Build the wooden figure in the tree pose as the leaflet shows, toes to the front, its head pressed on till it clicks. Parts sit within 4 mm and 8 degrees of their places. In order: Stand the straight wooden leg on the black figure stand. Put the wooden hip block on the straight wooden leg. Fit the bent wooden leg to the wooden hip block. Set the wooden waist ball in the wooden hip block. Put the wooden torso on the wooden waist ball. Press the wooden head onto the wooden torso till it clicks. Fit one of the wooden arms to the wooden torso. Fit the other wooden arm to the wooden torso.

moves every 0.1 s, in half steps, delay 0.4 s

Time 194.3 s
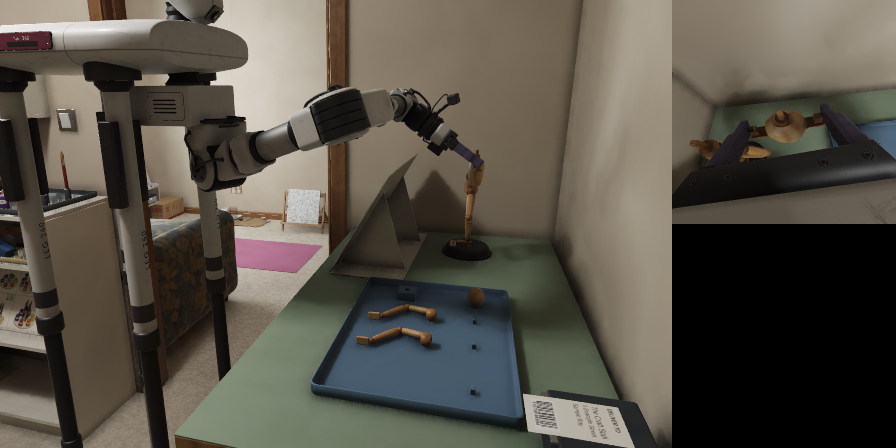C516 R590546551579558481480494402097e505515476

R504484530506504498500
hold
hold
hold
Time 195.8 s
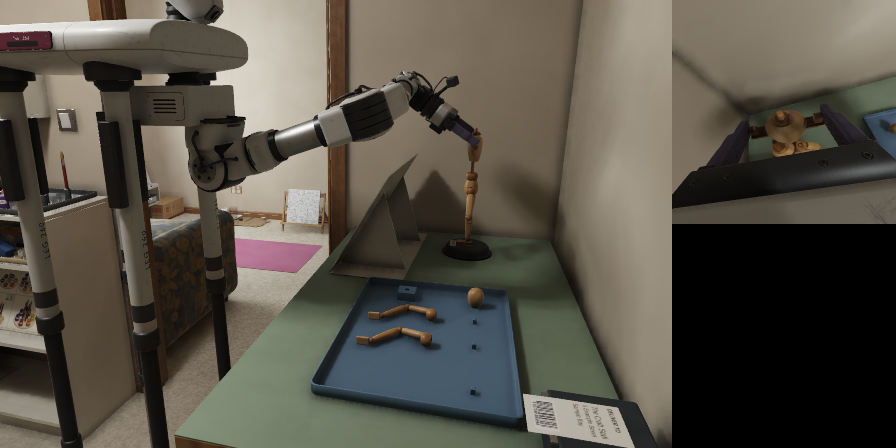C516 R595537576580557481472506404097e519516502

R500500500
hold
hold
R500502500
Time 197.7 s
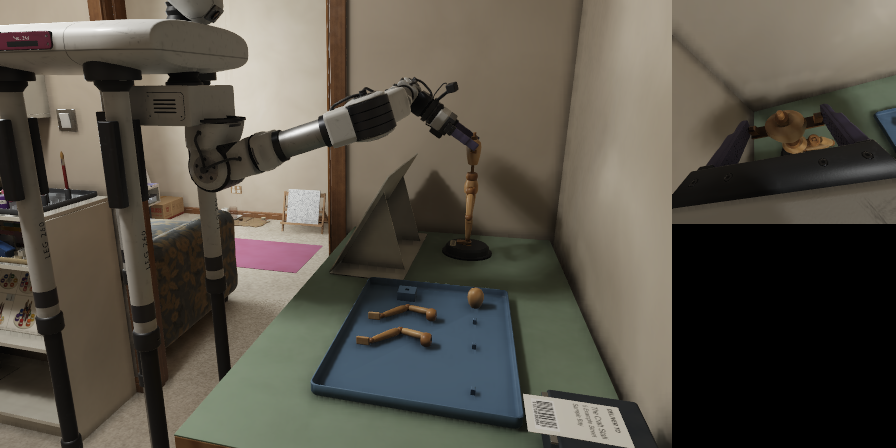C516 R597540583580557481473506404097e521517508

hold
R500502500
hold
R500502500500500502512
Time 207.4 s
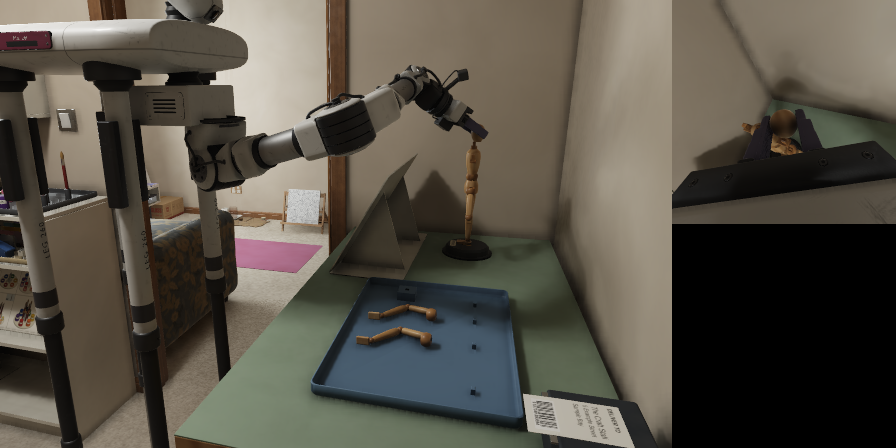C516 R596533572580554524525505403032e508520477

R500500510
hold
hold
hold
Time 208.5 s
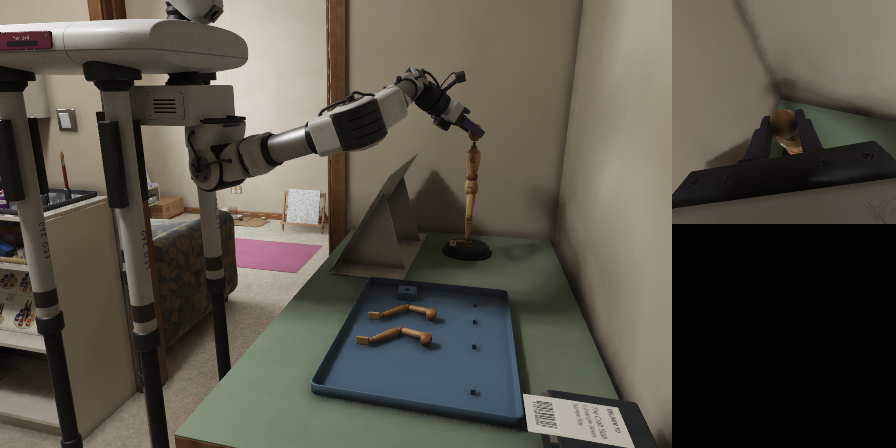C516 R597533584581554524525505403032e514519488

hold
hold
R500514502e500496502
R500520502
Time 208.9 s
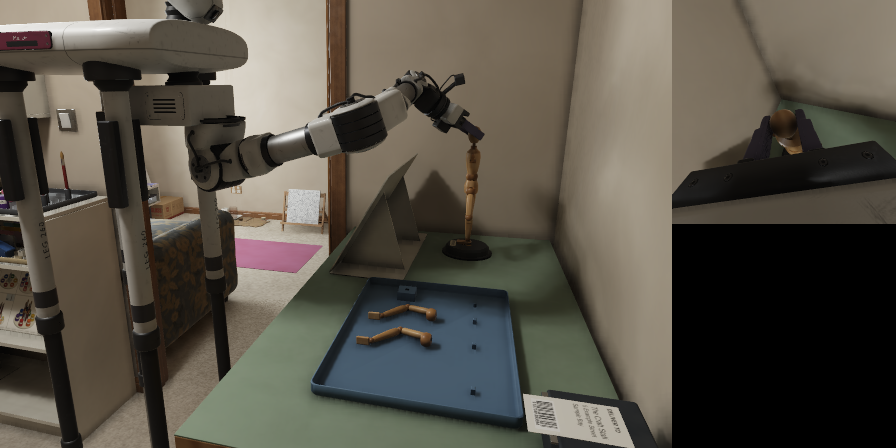C516 R597535584581554524525505403032e514520487

R500522500
R502524500
R504528502
R504528502
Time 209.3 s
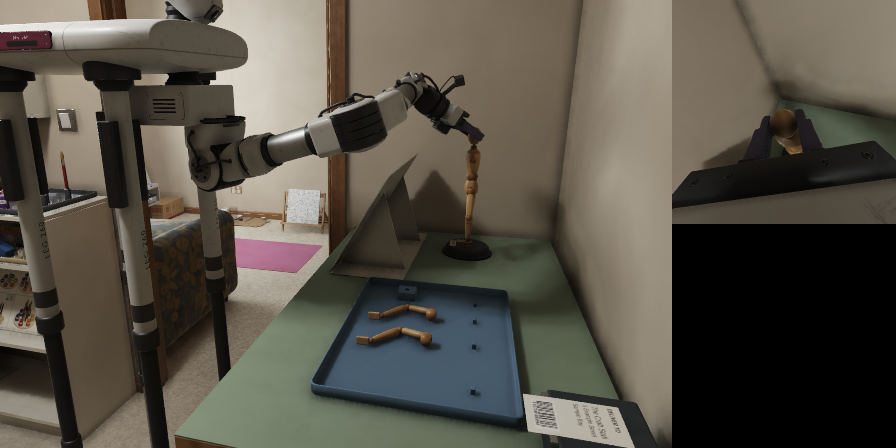C516 R597536584581553524525505403032e514520487

R502526502
hold
R504526502498500506500
hold
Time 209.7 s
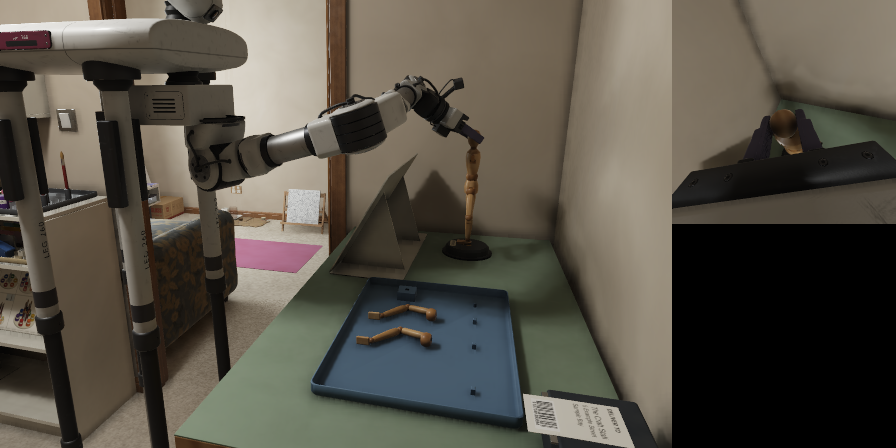C516 R597537584581553524525505403032e514521487

hold
R504518502
R504508500
R504500500
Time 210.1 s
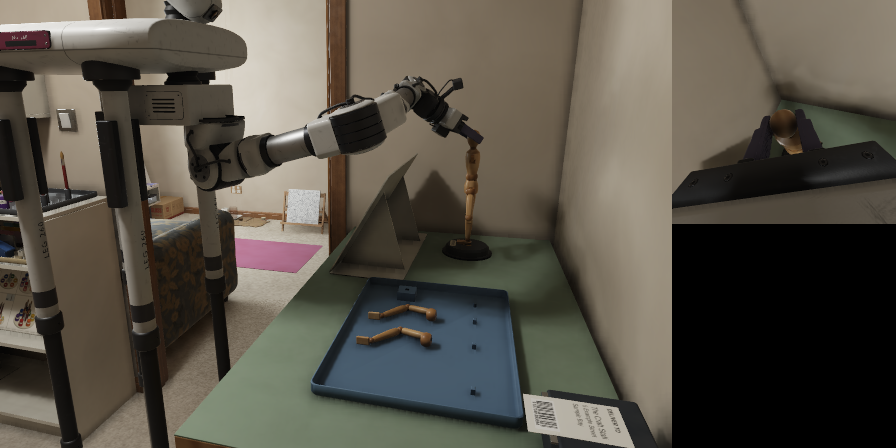C516 R597537584582552524525505403032e514521487

R504492500
hold
hold
hold
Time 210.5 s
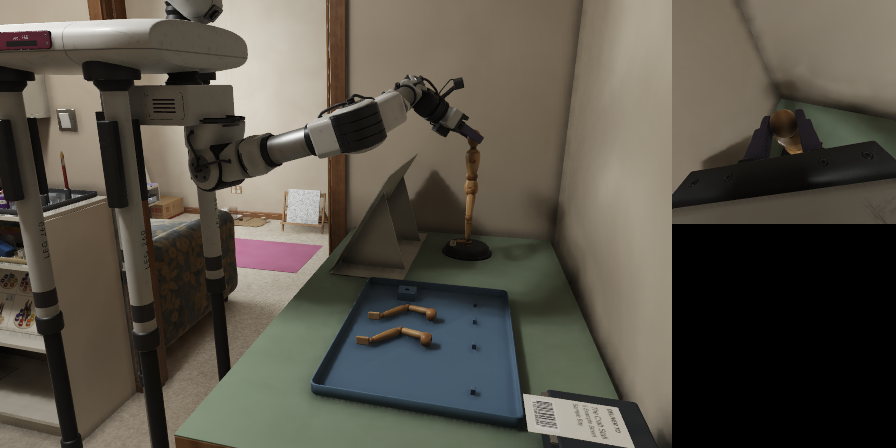C516 R597537584581554524525505403032e514521487

R500498500
hold
hold
hold
R500506500
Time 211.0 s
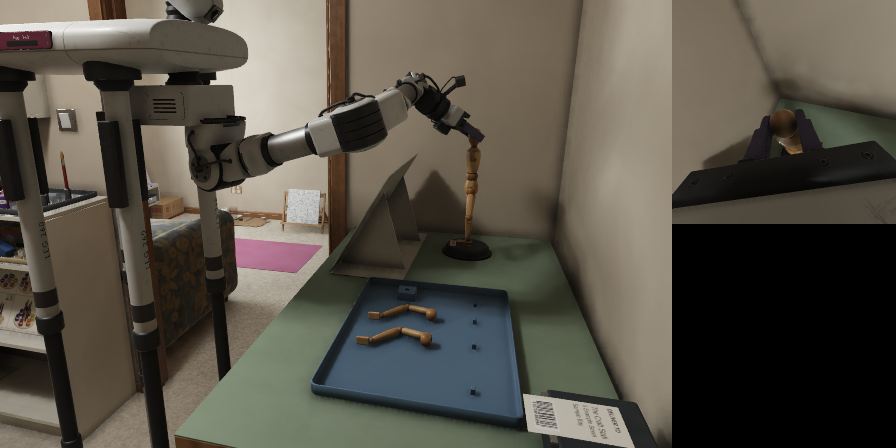C516 R597536584580555524525505403032e514520488

R500510500
R500510500
hold
hold
R500502500500502500513
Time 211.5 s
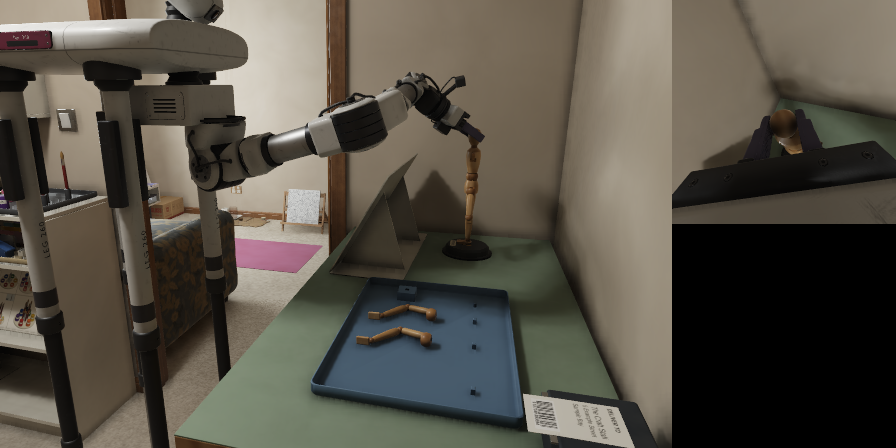C516 R597536584580555524525505403032e514520488

hold
hold
hold
hold
hold
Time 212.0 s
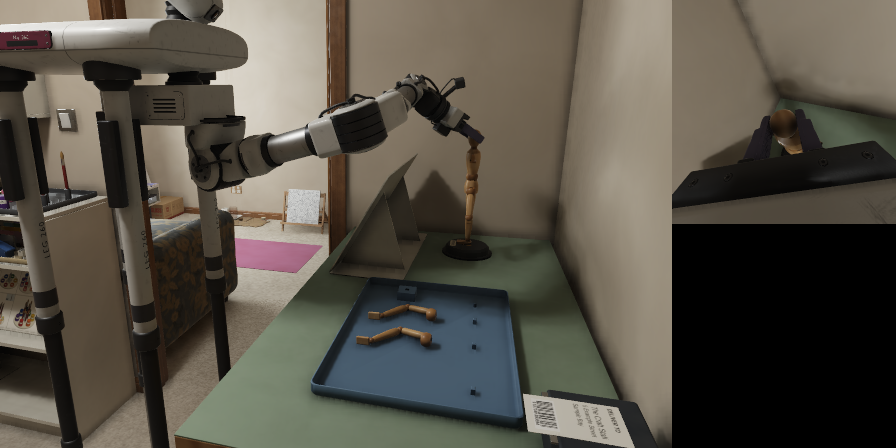C516 R597537584581554523525505403032e514520487

R480486494
R460472488
R450468480500500498500
R456474476500500496500
R466488464502500490500
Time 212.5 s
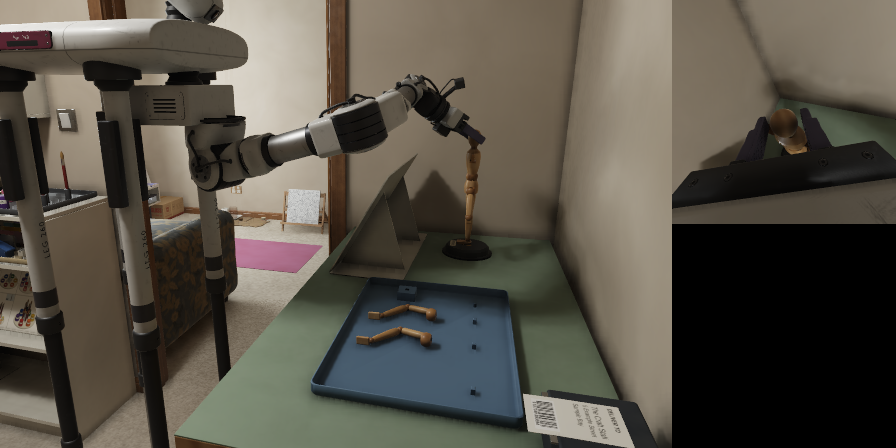C516 R597537584581554523524505403045e514520488

R474496452502498484500e464508444
R476504436502498478500e454524426
R472508422504496472500e440538412
R468514408504492470500e424558400
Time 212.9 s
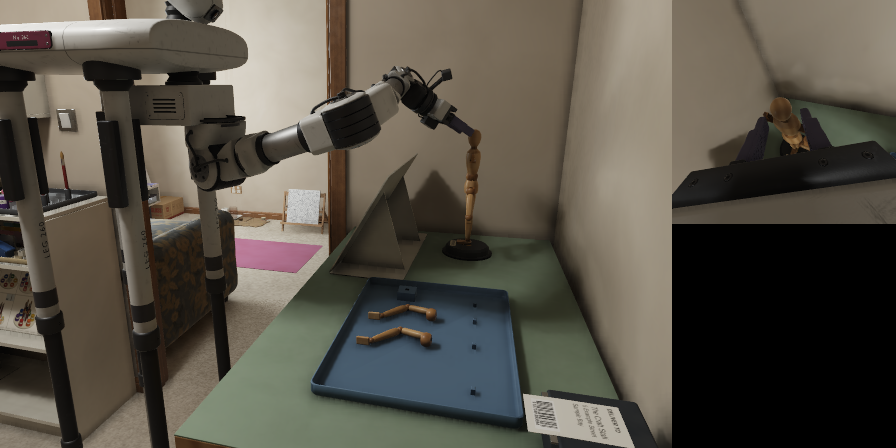C516 R588531579582553523524504403045e510518482

R468518400502490470496
R470524398498486472500
R472532400494484476494
R472542402490484484500
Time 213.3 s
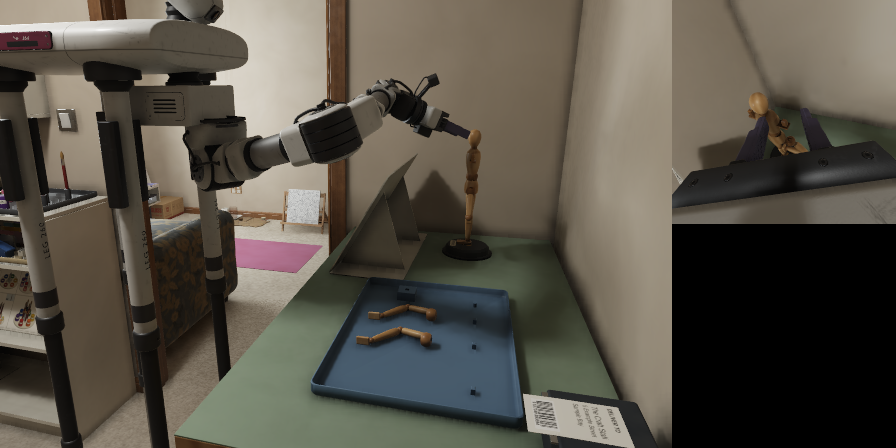C516 R582532566589538526527502404045e501522468

R472550406488486490500
R470558410488486494497
R470564412486486498494
R466570416486486502500
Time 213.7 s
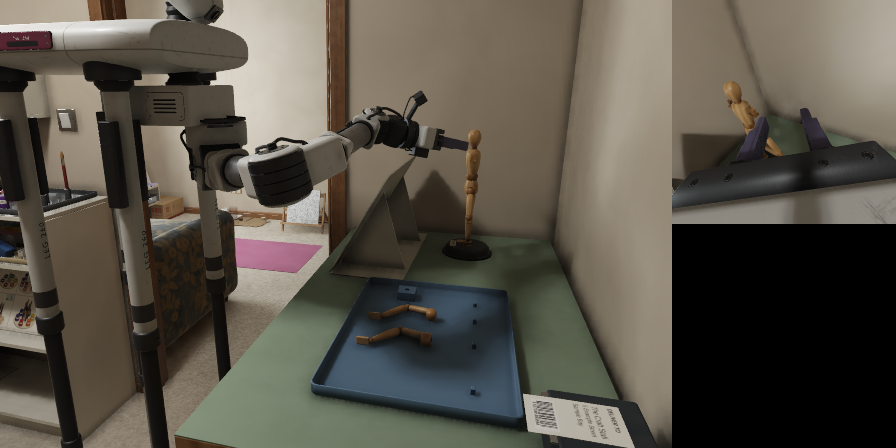C516 R576538545591522535536494407041e480537448

R462572420488486506500
R456576424490486508500
R452578428490486510495
R448578432492488512500
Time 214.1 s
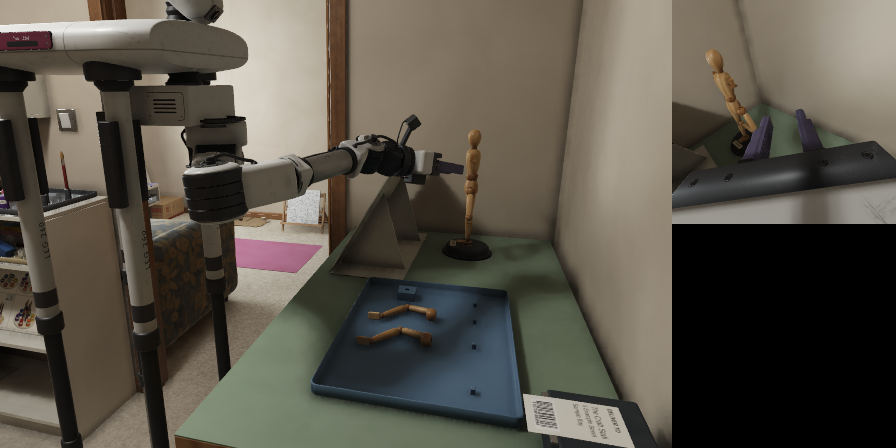C516 R570550526588522541545485412033e456541439

R444578436494488514500
R438580440496488514500
R436580444498490516500
R432580448500492518500e480450518
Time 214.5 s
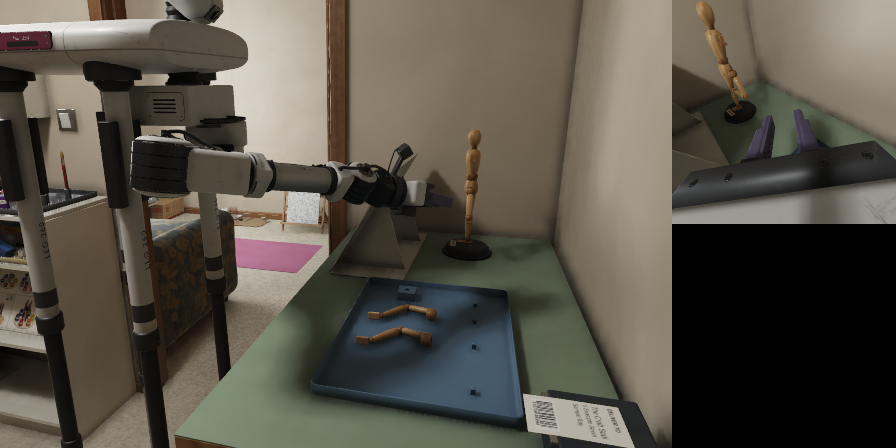C516 R561566511583530548554481418028e437531438

R432580452502494520500e488456516
R434582456504498522500e490472510
R440580460506504522500e490490504
R452566464504506520500e494496502
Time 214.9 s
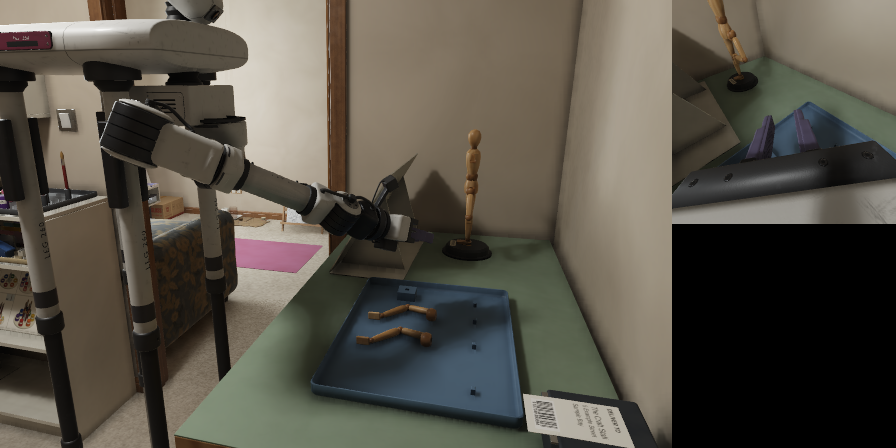C516 R548582498576538553561485422028e428519441

R468550472502508518500
R484528484
hold
R500502498
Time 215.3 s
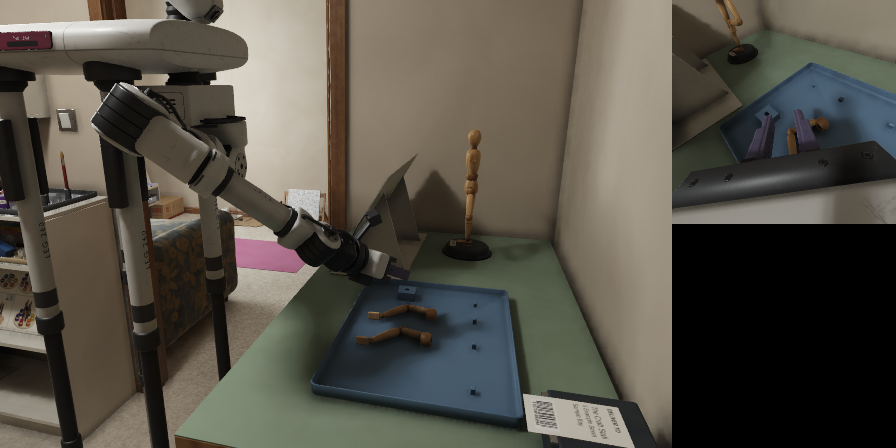C516 R535598489570547554562497422028e425514443

hold
R500500500
hold
hold
hold
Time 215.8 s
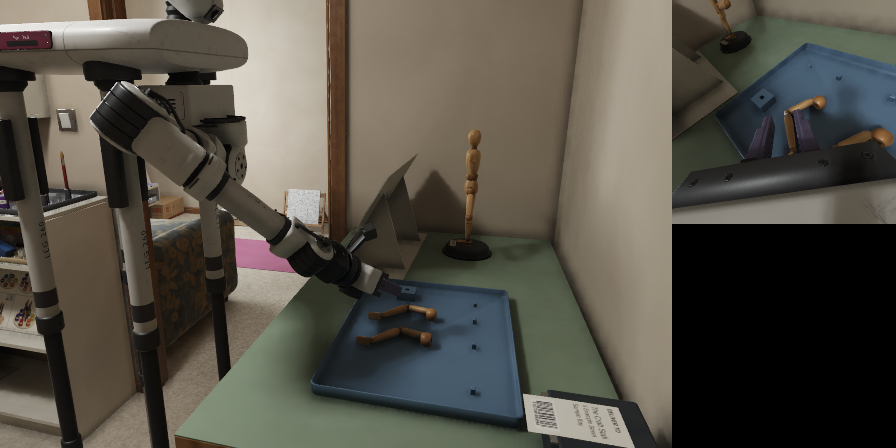C516 R532603486568551552560501420028e425513443

R510522508
R520542516
R526554520
R524550518
R518540514
R512528510
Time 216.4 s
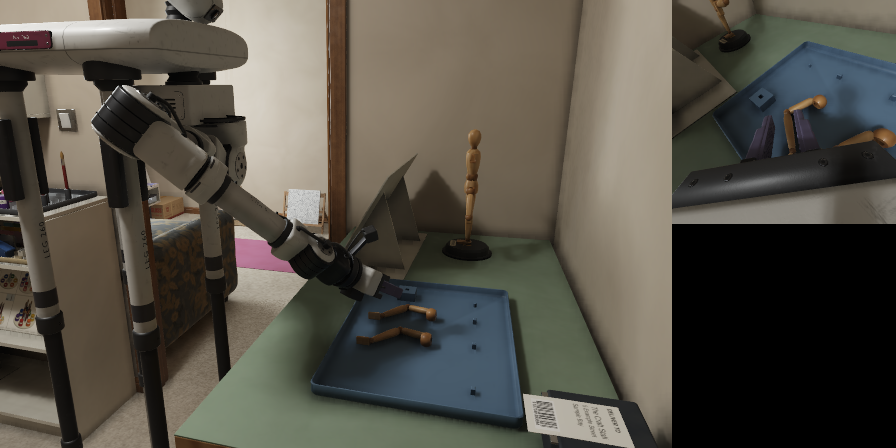C516 R533605487568551552560501420028e425515442

R506516504
hold
hold
R500498500498500502472
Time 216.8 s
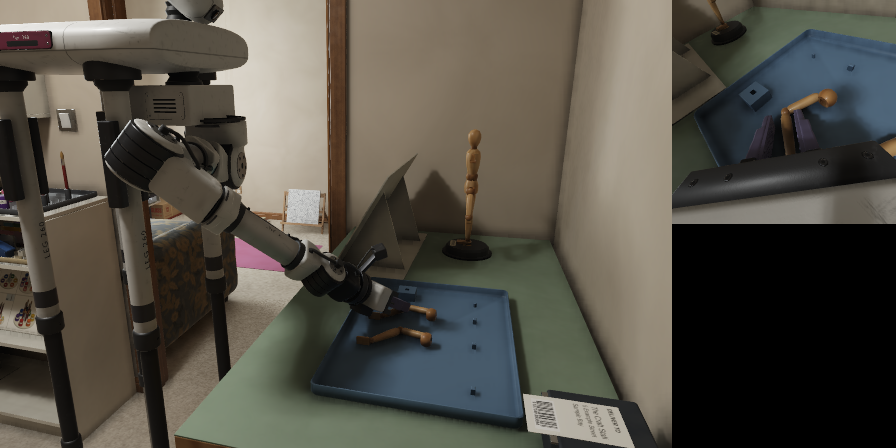C516 R538615491568551552560501420028e430527438

hold
R500500500500500500500
hold
hold
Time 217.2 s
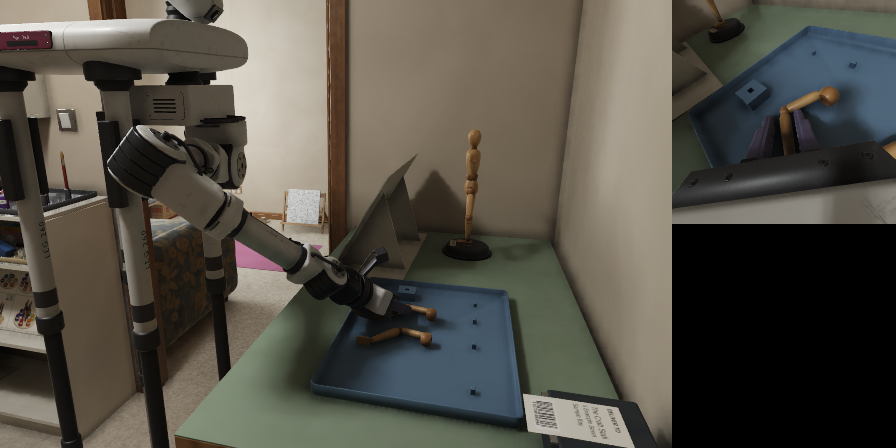C516 R538616491568551552560501420028e431529438

hold
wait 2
R502478502500498500500
R506454504502496500500
R518438514506490498500
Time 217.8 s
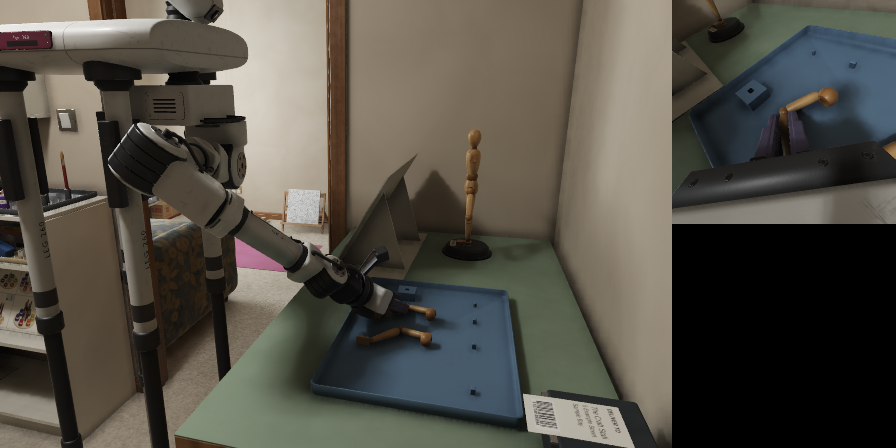C516 R538616491568552552560501420014e431528438

R528438522510484498500e546444516
R544432534512476498500e564446518
R554424544514470500500e568462516
R558418548516466502500e568484512
R558420548518466506500e566500508
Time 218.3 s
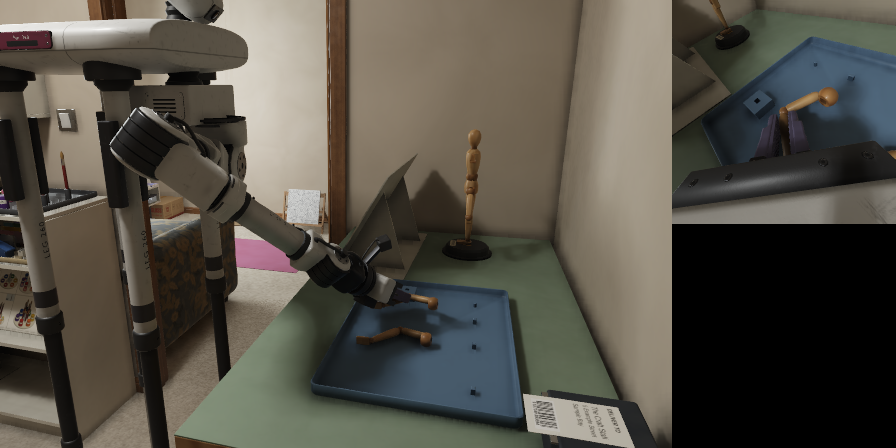C516 R539608492567551555563502422014e433521440

R556422548516466510500e568510508
R552426548514466514500e570518508
R548432546510468518500e574522512
R544436544506470522500e578514520
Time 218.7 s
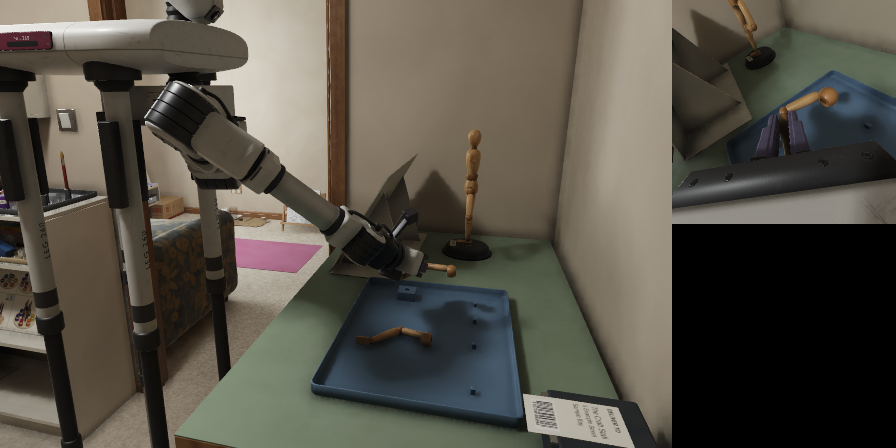C516 R549593500554545571577509436014e447513443

R538440544504472526500e580506528
R534444544500476530500e582498536
R530450542496480534500e578500538
R528454540494484534500e574496542
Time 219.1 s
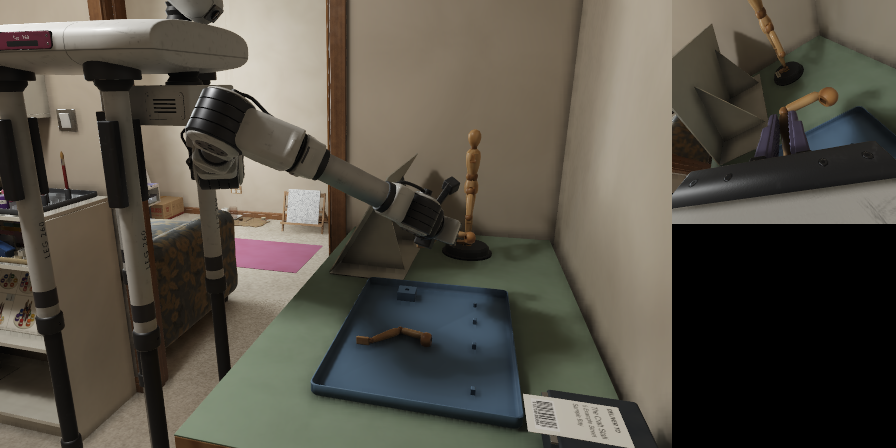C516 R560578510531541586588522458014e461515445

R524458540492488536500e566498542
R522460542490492536500e562494546
R520462542488496538500e556498544
R518462542488500536500e552496544
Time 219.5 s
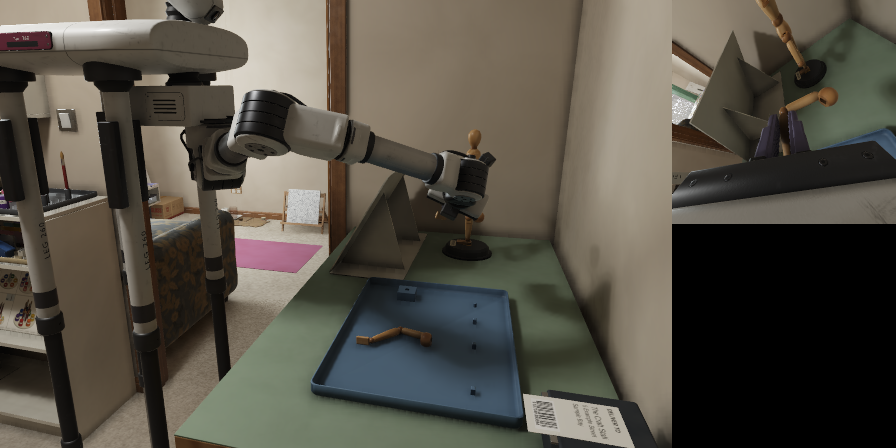C516 R567566519506545589587541474014e477516452

R516464544488504536500e542502538
R514466546488508536500e540500538
R512468546488510536500e536502536
R510466548490512536500e532496536
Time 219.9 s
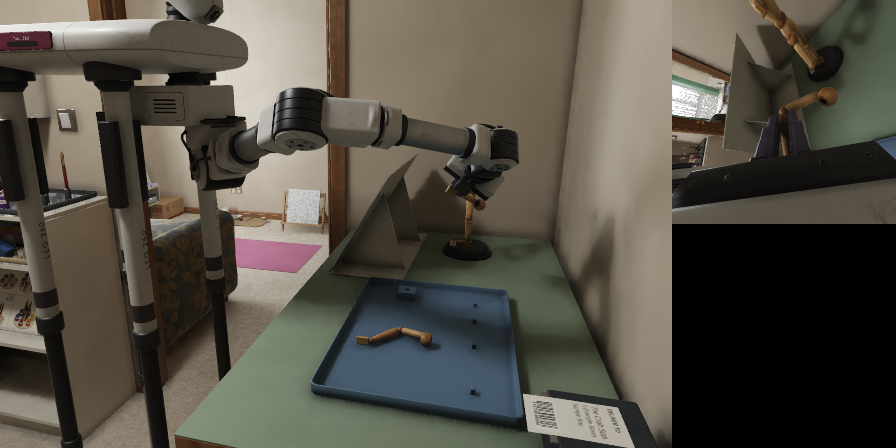C516 R572558527488550586576560475014e490515461

R508464550492514536500e526496532
R506462550492516534500e522498526
R506462550494518534500
R504460550496520534500e514496520
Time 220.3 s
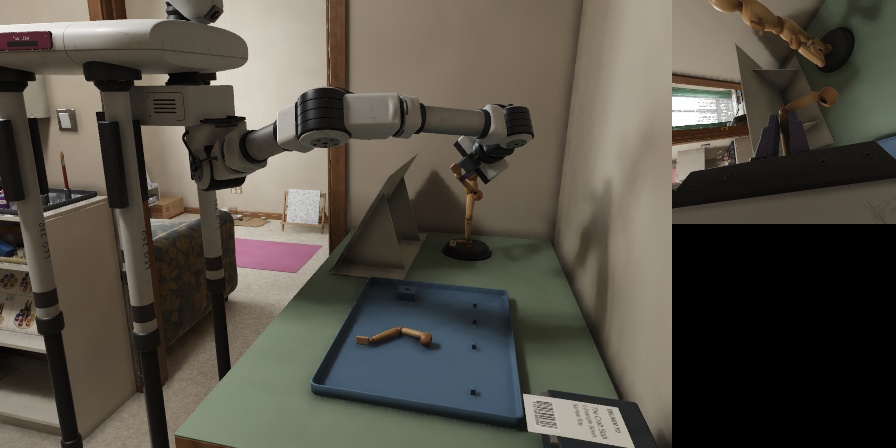C516 R575550537478553582557575466014e499515469

R502456552498520534500e512496518
R498454550500520534500e510502512
R496450548500520534500e506500510
R494448544502520534500e502494506
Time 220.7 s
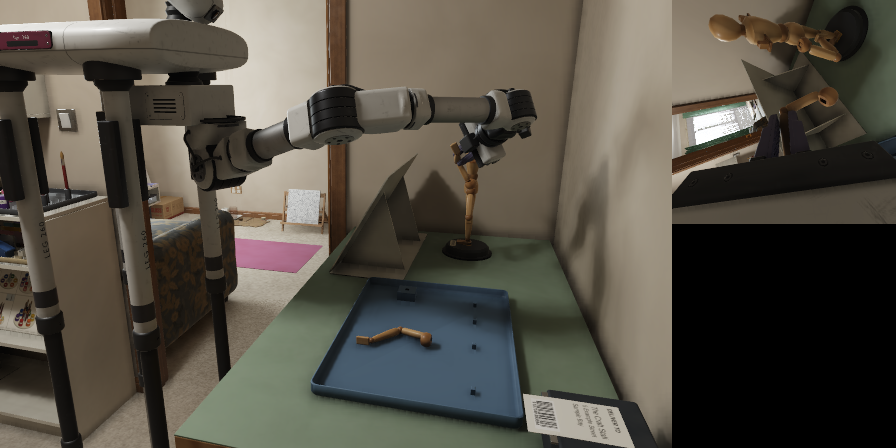C516 R576543547474552581533584457014e504514475

R494446540502518532500e502492506
R492450536504516530500e502498502
R494460526504514524500e500498500
R496472518502510516500e498496500
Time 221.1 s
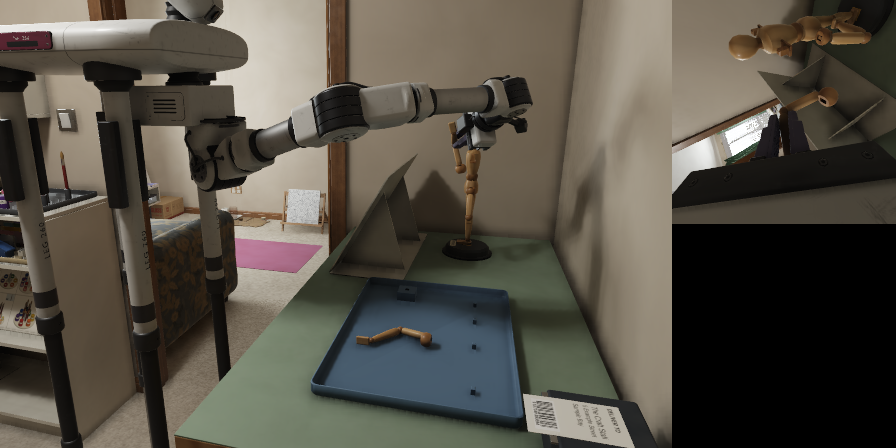C516 R576534557473547584505588453014e506514478

R498482508502504508500e498496502
Re500498502
hold
hold
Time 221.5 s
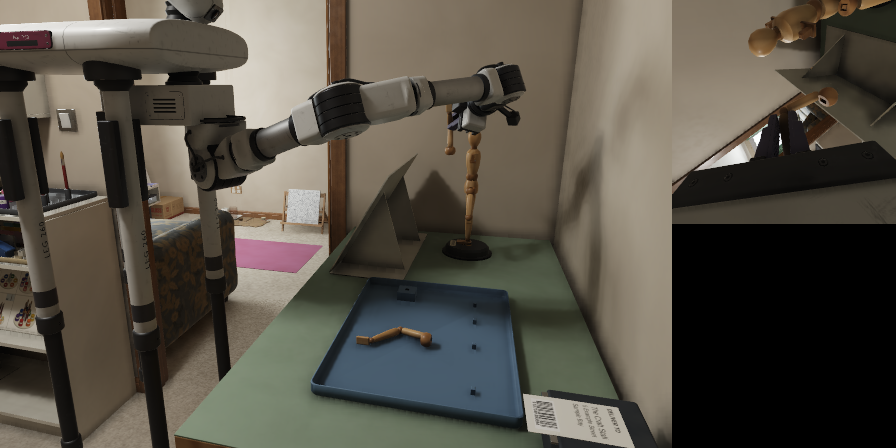C516 R574524564475540588481587455014e506513478

hold
B500502500
B500508500
B501516499
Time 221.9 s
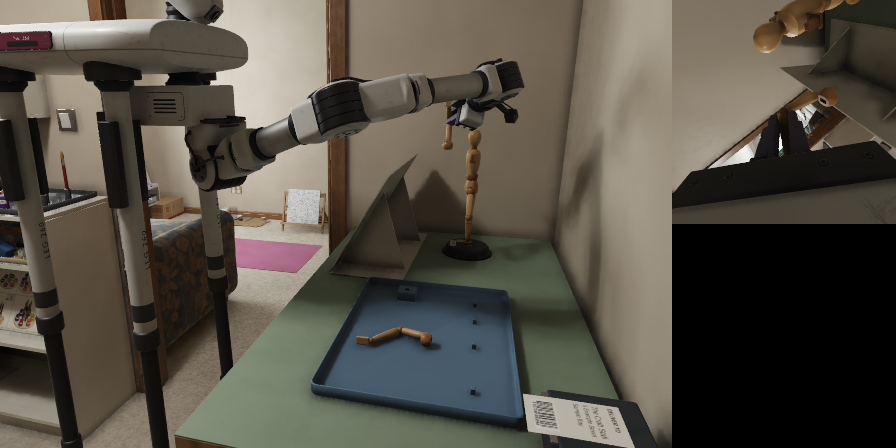C516 R574522565475538589477587456014e506512479

B502525499
B503532499
B503537499
B504539499
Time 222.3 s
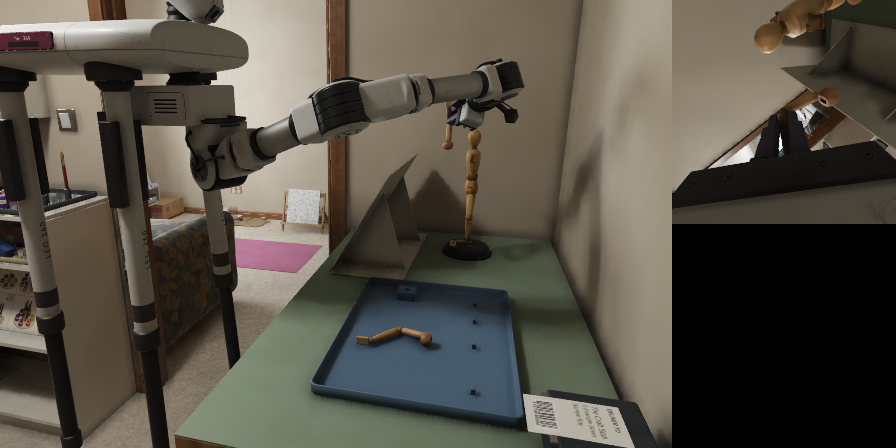C516 R574522567475538589478587456014e506512480

B504540499
B503538499
B503534499
B502528499
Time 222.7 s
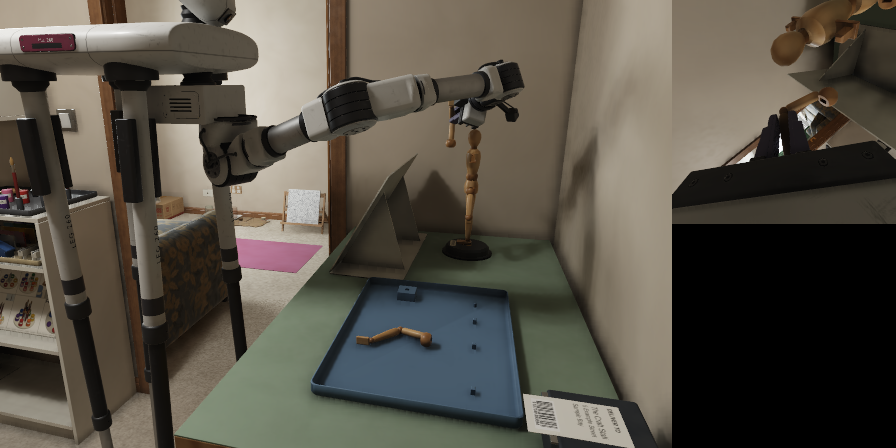C516 R579522579475538589477587456014e510512491

B502521500
B501513500
hold
hold
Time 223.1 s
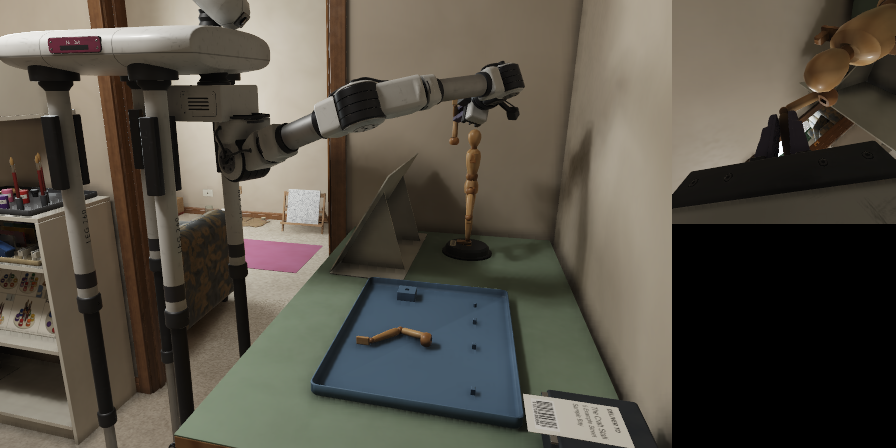C516 R584522593475538589477587456014e515512505

hold
R500500500
hold
hold
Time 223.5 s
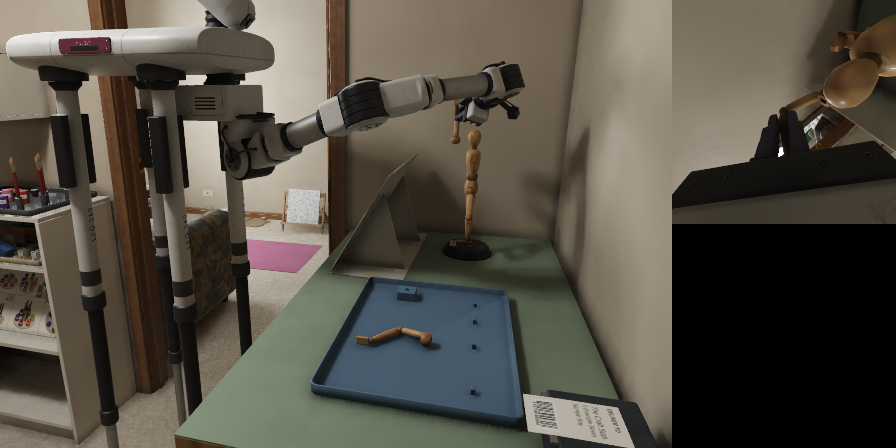C516 R586522597475538589477587456014e517512511

hold
R518502504
R538506508498498500500
R550510510
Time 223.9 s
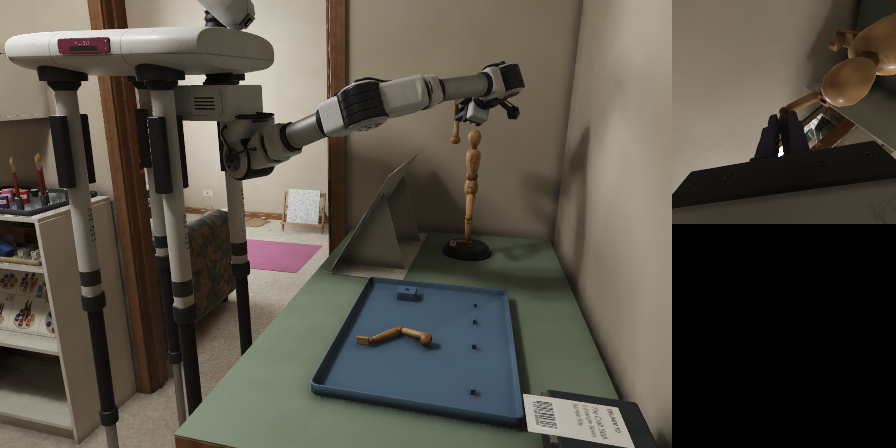C516 R586522597475538589477587456014e517512510

R552510506
R544508498
R536508496
R522504498
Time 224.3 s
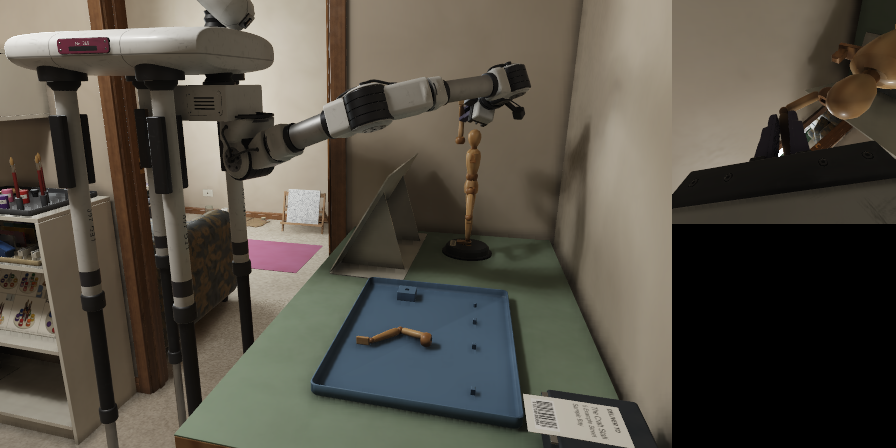C516 R591522598474539589478587455014e520514514

R508502500
hold
hold
hold
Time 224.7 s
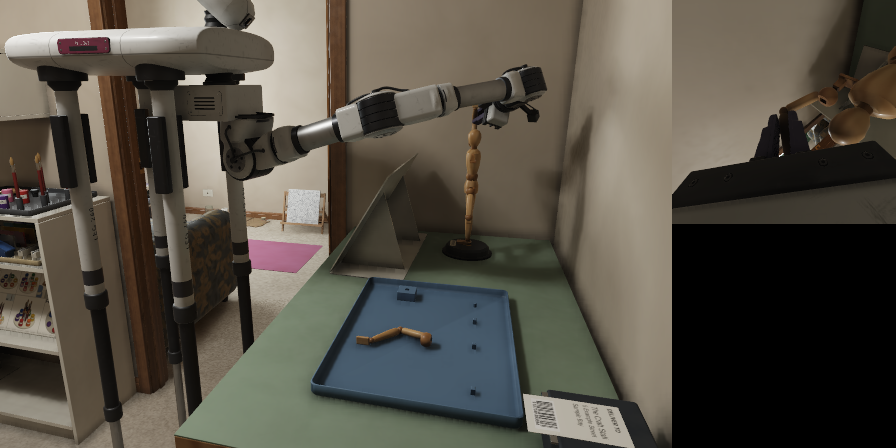C516 R599524597474539589478587456014e527517524

hold
R500502498
R498504496
R500508498
R500510500
R500510500
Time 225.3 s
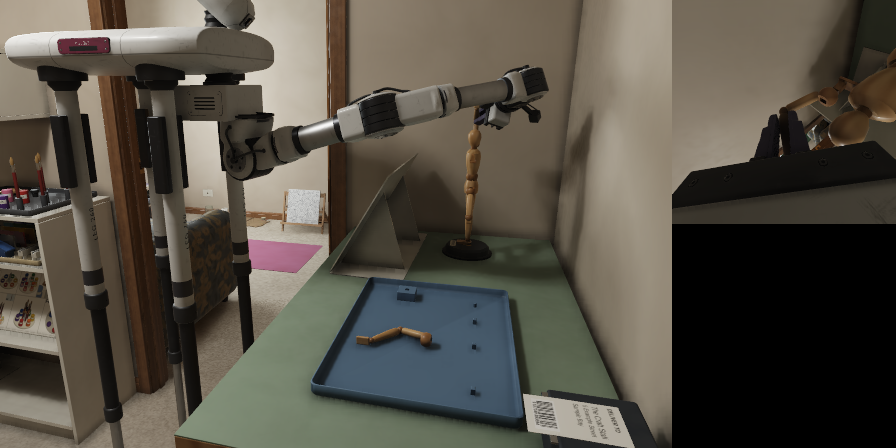C516 R600524597475539589478587455014e528518525

R500508500
R500506500
hold
hold
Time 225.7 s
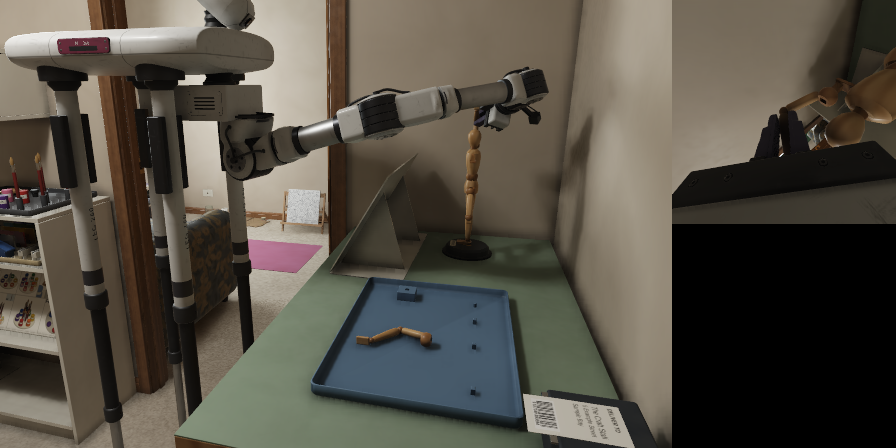C516 R600525597474539589478587456014e528519525

hold
R500510500
R500520502
R500518500
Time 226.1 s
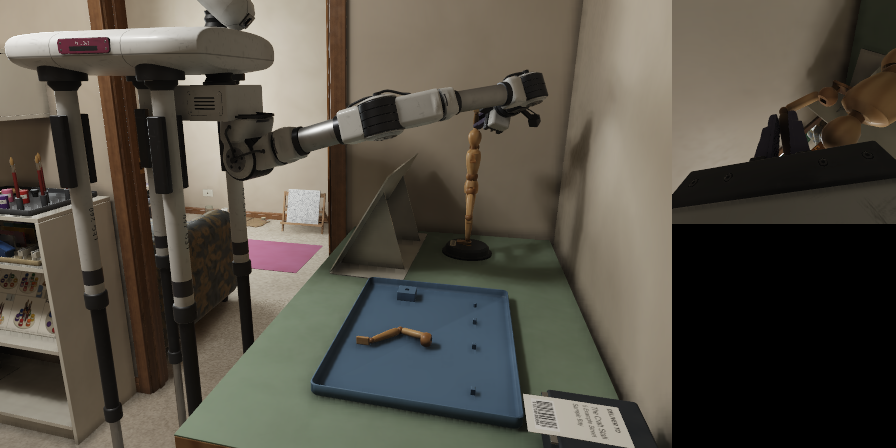C516 R600527597474539589478587455014e528519524

hold
R500500500
R500500502498500500500
R500500500498500500511
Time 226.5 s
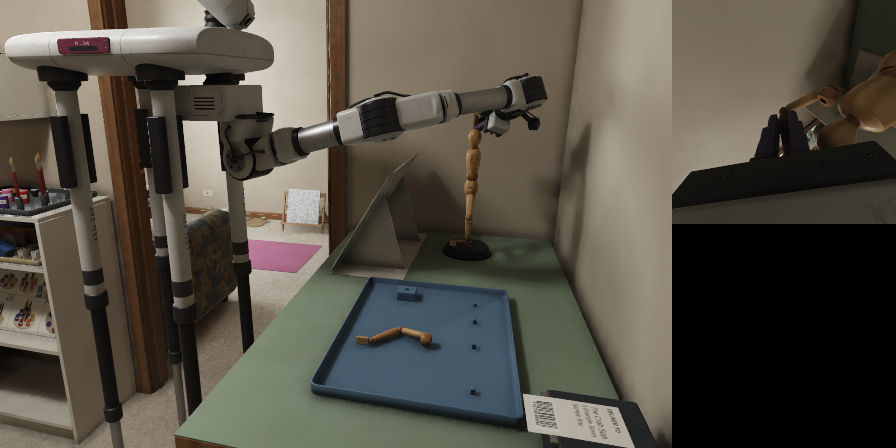C516 R600529597475539589478587455014e528520523

R500500500
hold
hold
hold
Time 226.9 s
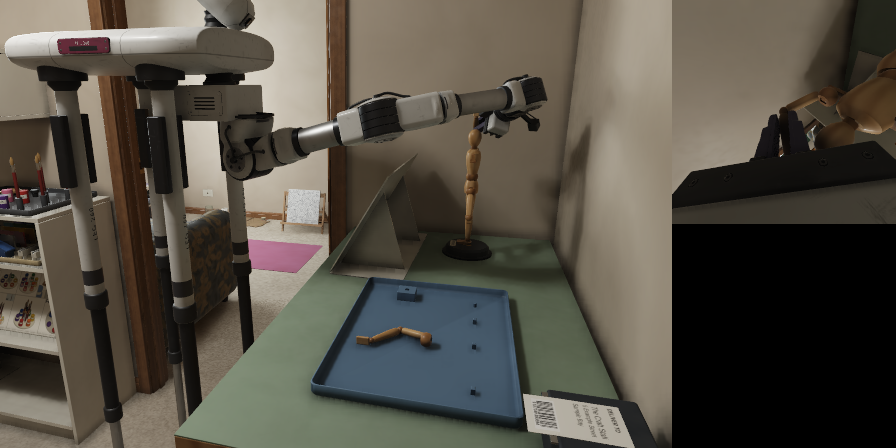C516 R600529597475539588478586455014e528520523

hold
R514494482
R528490466500502502500
R534490460500506502500
R528494466500510502500
R524500468498518504500
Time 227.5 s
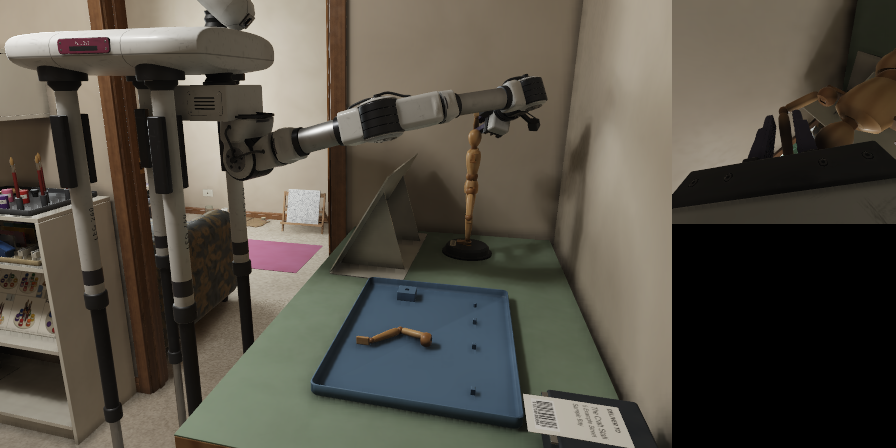C516 R600529597475540588478586455025e528520523

R522506470498526506500
R520510468498532508500
R518514466500536510500e457480428
R512518462500538510500
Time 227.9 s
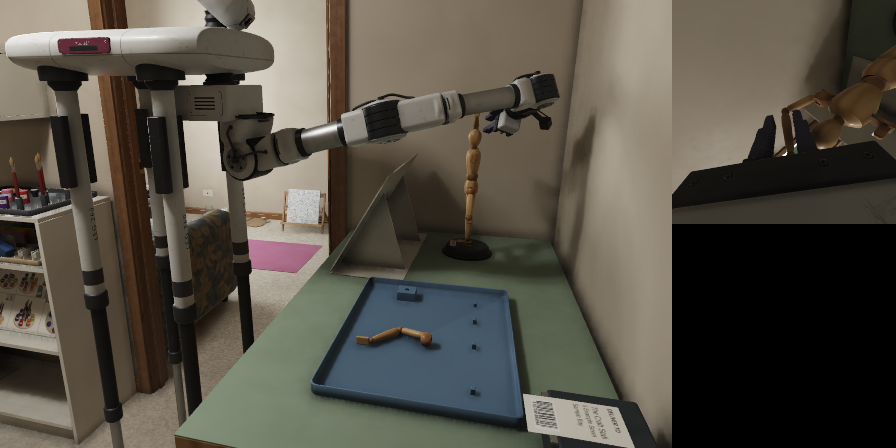C516 R605527590477539589475586456025e530521528

R506522458502538512500
R502524456504538512500
R498526454506538512500
R492526452506538512500
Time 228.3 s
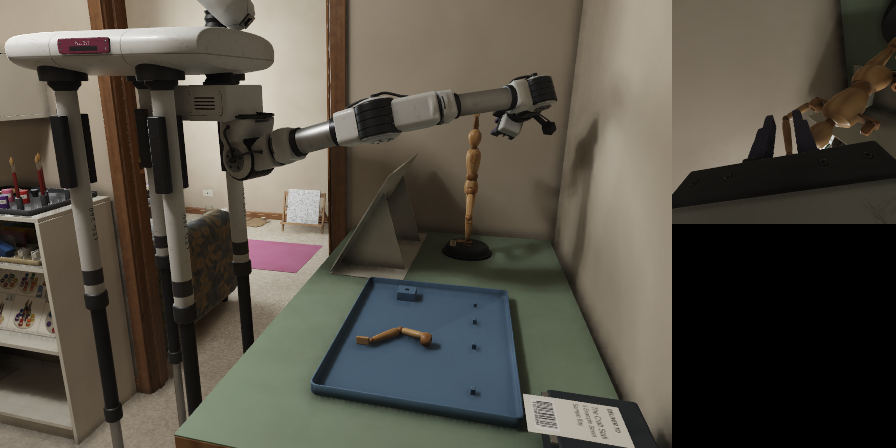C516 R610529584494540592462584461025e524519517

R488528450508538514500
R486530450510536514500
R484532450510536514500
R482532448510536514500
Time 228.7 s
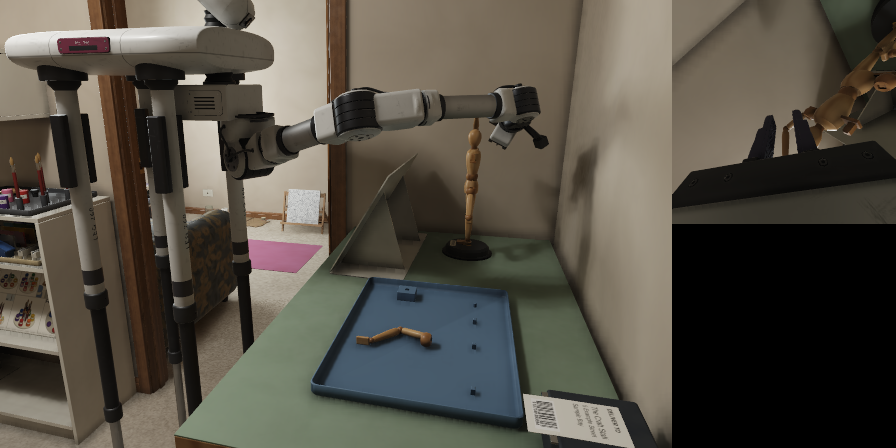C516 R610535575516538591446581476025e512516502

R478532448510536514500
R476532446512534514500
R474534446512534514500
R472534446512534514500
